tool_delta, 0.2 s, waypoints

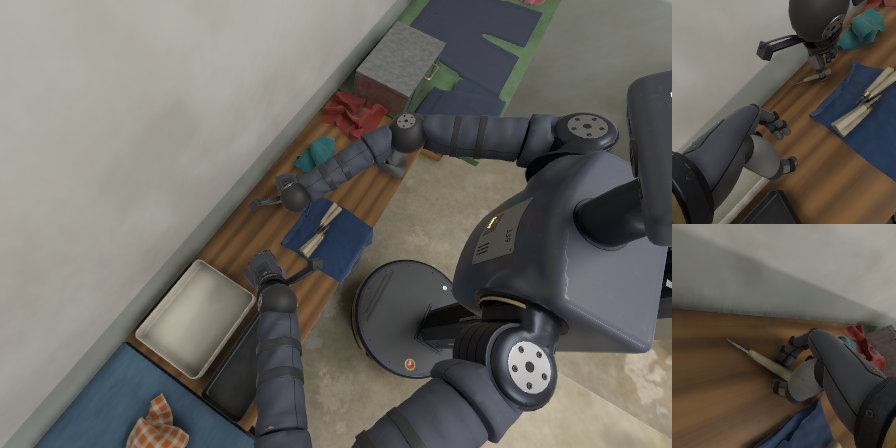R -103 861 437, 0 100 1, -30 -1 95, 30, tips 15 24 124, 24 69 126, 6 69 125, -10 40 66, -22 39 59. L -103 774 182, 11 99 9, 62 0 -78, 35, tips 15 -22 124, 24 -72 126, 6 -72 125, -10 -40 66, -21 -39 59. Base. Camera 876, 6 92 38, 100 -7 0

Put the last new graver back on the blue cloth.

R500500500500500500497t500504500i500496500m500496500r500500499l500500499 L500499501500499499501t500500500i500500500m500500500l499500499 B500500500
